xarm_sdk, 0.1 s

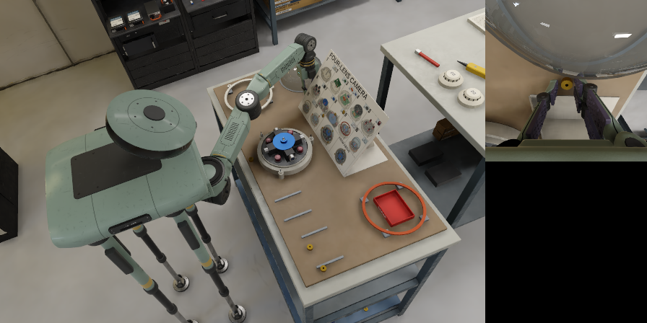R 788 374 39, 0 -17 -99, 100 3 0, 28. Base. Camera 236 -816 1312, 9 60 -80, 93 -33 -14
arm.set_servo_cartesian([787.6, 373.9, 38.8, -179.8, 9.9, 92.0])
arm.set_gripper_position(200)
base.move(0.0, 0.0, 0.0)

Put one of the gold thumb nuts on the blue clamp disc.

arm.set_servo_cartesian([787.5, 374.2, 38.9, -179.8, 9.9, 92.0])
arm.set_gripper_position(69)
base.move(0.0, 0.1, 0.0)
